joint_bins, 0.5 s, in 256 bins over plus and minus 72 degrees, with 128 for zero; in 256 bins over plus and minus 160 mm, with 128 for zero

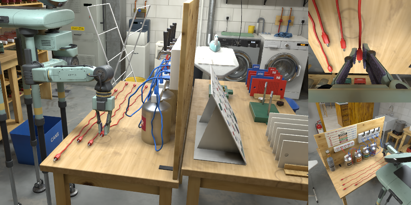R joints 92 96 -83 88 89 -96 83, 602 -448 876, 1 -12 -99, 100 5 0, 15. Torso joints 614. Base. Camera 1013 -1553 1458, -16 92 -36, 98 18 3

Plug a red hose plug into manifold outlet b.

125 144 139 122 154 117 115 1 127 128 128 128
